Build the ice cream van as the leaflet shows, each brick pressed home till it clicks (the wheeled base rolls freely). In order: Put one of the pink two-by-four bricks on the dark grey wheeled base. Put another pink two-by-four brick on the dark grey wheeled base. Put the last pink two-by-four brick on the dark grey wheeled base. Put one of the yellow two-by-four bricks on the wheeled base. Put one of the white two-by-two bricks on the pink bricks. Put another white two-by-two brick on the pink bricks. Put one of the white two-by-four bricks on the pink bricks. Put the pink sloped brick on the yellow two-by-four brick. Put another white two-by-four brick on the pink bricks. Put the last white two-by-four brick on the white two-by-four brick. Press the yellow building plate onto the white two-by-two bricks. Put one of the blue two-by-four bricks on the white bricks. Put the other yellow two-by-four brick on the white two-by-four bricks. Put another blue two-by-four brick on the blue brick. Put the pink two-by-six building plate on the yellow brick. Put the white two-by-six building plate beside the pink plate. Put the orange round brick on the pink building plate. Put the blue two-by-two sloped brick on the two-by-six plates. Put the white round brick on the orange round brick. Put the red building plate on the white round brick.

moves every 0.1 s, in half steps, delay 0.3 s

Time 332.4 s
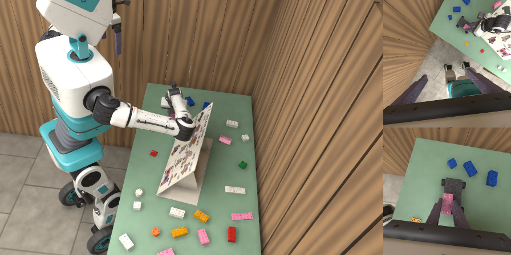C548 R513852589503591541600500493030e521770490 L434752594500600500561500421128e397720650

hold
hold
R500478500
R501452496500502500500
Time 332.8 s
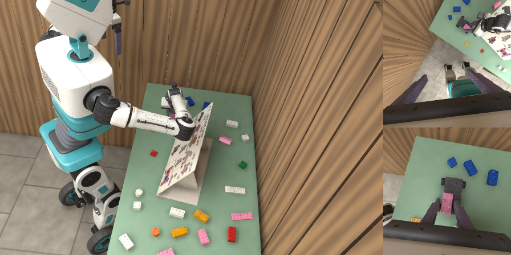C548 R513853589503592540600500493044e521770490 L434753594500600500561500421128e397720650

R508428475497508500500
R512414452494512500538
R516410432494514500500
R519412419493516502500
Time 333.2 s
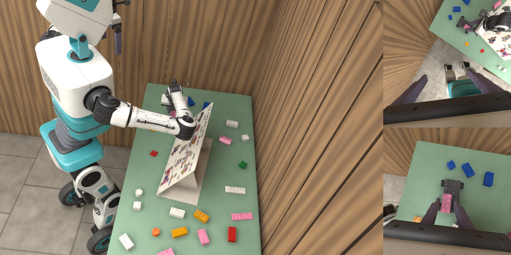C548 R513846588503592540600500492044e522768489 L434753594500600500561500421128e397720650

R522414412493518502500e499446423
R522416409493518502500
R519416409493516502500
R519416409492516504500
